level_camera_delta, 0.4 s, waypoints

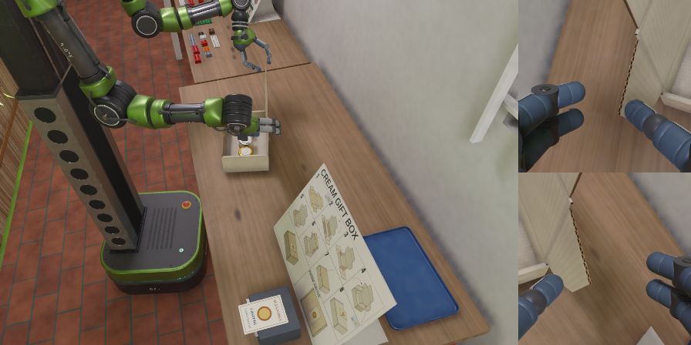R -11 801 891, 57 68 47, 82 -47 -31, 62, tips 0 -40 145, 12 39 147, -12 39 147. L -19 800 1267, 58 68 -45, -81 47 -34, 30, tips 0 24 146, 12 -23 147, -12 -23 147. Base. Camera 1052, -3 74 67, 100 4 0

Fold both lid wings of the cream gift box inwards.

R501541530492490512474t500516499i500486499m500486499 L502540473507507513501t500500500i500500500m500500500 B500500500
